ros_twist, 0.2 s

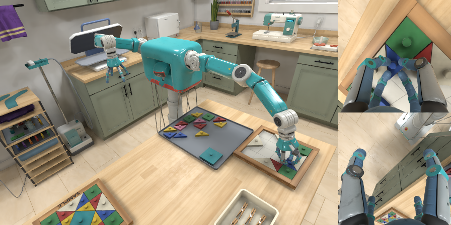R 417 -40 297, 0 0 -100, 0 100 0, 126, tips 0 -73 123, 72 0 123, 0 72 123, -72 0 123. L 160 909 38, 1 27 -96, 100 -8 -1, 25, tips 0 19 123, 19 0 123, 0 -19 123, -19 0 122. Base. Camera 922 1034 766, -53 -64 -56, -73 68 -10

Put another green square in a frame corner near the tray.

right_twist: {linear: {x: 0.000, y: 0.000, z: 0.000}, angular: {x: 0.00, y: 0.00, z: 0.00}}
right_gripper: {position: 0.126}
right_thumb: {thumb_x: 0.000, thumb_y: 0.000, thumb_z: 0.000}
right_index: {index_x: 0.000, index_y: 0.000, index_z: 0.000}
right_middle: {middle_x: 0.000, middle_y: 0.000, middle_z: 0.000}
right_ring: {ring_x: 0.000, ring_y: 0.000, ring_z: 0.000}
left_twist: {linear: {x: 0.000, y: 0.004, z: 0.003}, angular: {x: 0.00, y: 0.00, z: 0.00}}
left_gripper: {position: 0.026}
left_thumb: {thumb_x: 0.000, thumb_y: 0.000, thumb_z: 0.000}
left_index: {index_x: 0.000, index_y: 0.000, index_z: 0.000}
left_middle: {middle_x: 0.000, middle_y: -0.001, middle_z: 0.005}
left_ring: {ring_x: 0.000, ring_y: 0.000, ring_z: 0.000}
cmd_vel: {linear: {x: 0.000, y: 0.000}, angular: {z: 0.00}}
